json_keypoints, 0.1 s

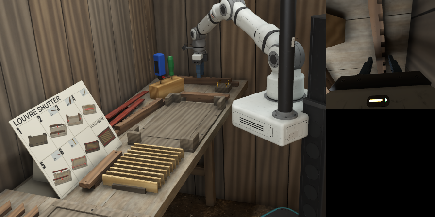R 758 -110 56, -1 0 -100, 56 -83 0, 47. Base. Camera -1087 1288 769, 79 -49 -36, -55 -83 -7
{"arm": {"points": [758.4, -110.0, 175.9, 738.8, -82.4, 56.0, 776.4, -137.6, 55.7]}, "base": [0.0, 0.0, 0.000]}

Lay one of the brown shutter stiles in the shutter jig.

{"arm": {"points": [765.0, -105.6, 153.5, 746.2, -77.7, 33.6, 783.8, -132.9, 33.4]}}
